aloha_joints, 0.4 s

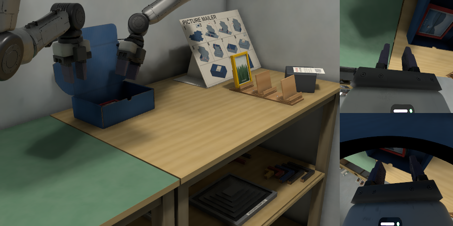R joints 44 44 -97 98 72 -39 33, 337 -152 130, -12 45 -88, 28 -84 -47, 59. L joints 7 22 -55 114 19 -99 64, 279 73 179, 0 -1 -100, 9 -100 1, 32. Torso joints 671. Base. Camera -703 603 488, 68 -63 -37, -68 -73 -2
[0.129, 0.379, -0.961, 1.991, 0.330, -1.735, 1.121, 0.34, 0.766, 0.771, -1.701, 1.711, 1.259, -0.681, 0.582, 0.63, 0.671, 0.000, 0.000, 0.000]

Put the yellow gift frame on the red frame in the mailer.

[0.128, 0.379, -0.961, 1.992, 0.330, -1.737, 1.122, 0.34, 0.846, 0.986, -1.758, 1.848, 1.379, -0.777, 0.190, 0.43, 0.670, 0.000, 0.000, 0.000]
